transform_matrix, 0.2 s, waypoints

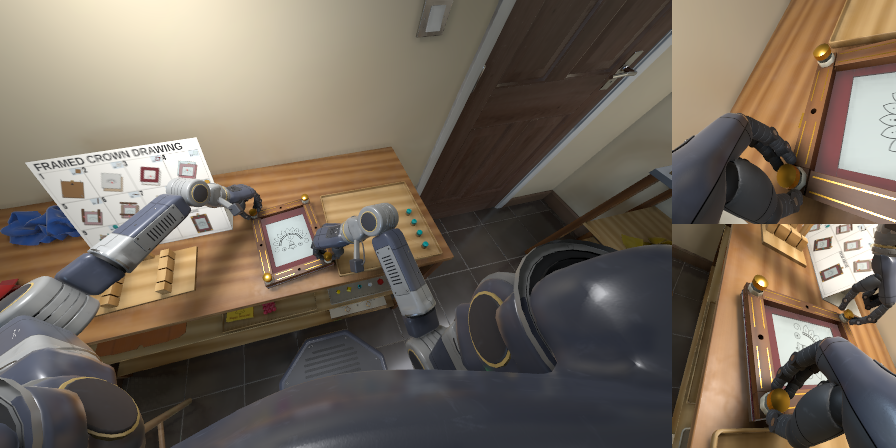R 379 -56 856, 0 1 -100, 42 91 0, 18, tips 15 30 124, 24 63 125, 6 63 125, -10 40 61, -21 40 55. L 593 160 855, -1 1 -100, -76 65 1, 26, tips 14 -26 124, 24 -67 126, 6 -67 125, -10 -40 58, -22 -40 52. Base. Head -13 57. Camera 102 -15 1467, 52 -12 -84, -22 -97 0
right matrix: -0.906 0.424 -0.004 0.379 0.424 0.906 0.006 -0.056 0.006 0.003 -1.000 0.856; gripper: 0.018; thumb: 0.015 0.030 0.124; index: 0.024 0.063 0.125; middle: 0.006 0.063 0.125; ring: -0.010 0.040 0.061; little: -0.021 0.040 0.055
left matrix: -0.651 -0.759 -0.006 0.593 -0.759 0.651 0.005 0.160 0.000 0.008 -1.000 0.855; gripper: 0.026; thumb: 0.014 -0.026 0.124; index: 0.024 -0.067 0.126; middle: 0.006 -0.067 0.125; ring: -0.010 -0.040 0.058; little: -0.022 -0.040 0.052
base: 0.000 0.000 0.000
head: -0.227 1.000

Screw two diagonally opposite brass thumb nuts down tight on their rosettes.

right matrix: -0.718 0.696 0.006 0.379 0.696 0.718 0.003 -0.055 -0.002 0.006 -1.000 0.857; gripper: 0.003; thumb: 0.017 0.040 0.121; index: 0.023 0.058 0.124; middle: 0.006 0.058 0.123; ring: -0.010 0.040 0.058; little: -0.021 0.040 0.053
left matrix: -0.368 -0.930 0.001 0.592 -0.930 0.368 0.002 0.158 -0.002 0.000 -1.000 0.855; gripper: 0.027; thumb: 0.014 -0.026 0.125; index: 0.024 -0.068 0.126; ring: -0.009 -0.040 0.060; little: -0.021 -0.038 0.055
head: -0.225 0.999
